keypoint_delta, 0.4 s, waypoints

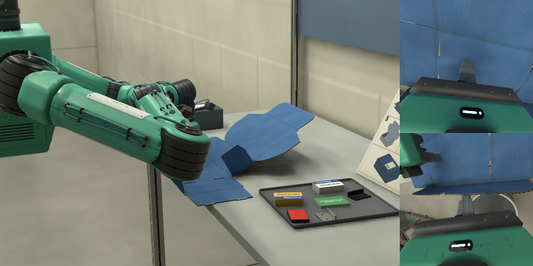R -123 526 1680, 9 88 47, 32 42 -85, 0. L -44 587 1841, 12 99 5, 34 0 -94, 0. Base. Camera 602, -1 27 96, 100 3 0

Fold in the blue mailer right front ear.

R485530446483501499485505491 L499510500498500500498500500 B500500500
